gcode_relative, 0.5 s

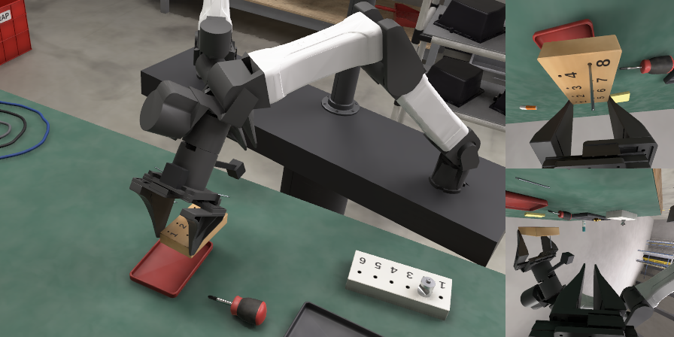R 334 10 128, 48 87 -10, -87 49 9, 16. L 558 49 81, 58 5 -81, -9 100 -1, 59. Camera 1021 466 691, -67 -43 -60, -59 80 9

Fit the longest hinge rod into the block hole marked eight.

T1 G91 G1 X-0.1 Y-0.2 Z0.4
T2 G91 G1 X24.9 Y-8.1 Z-25.4 A0.2 B-1.2 C6.1 S49.4
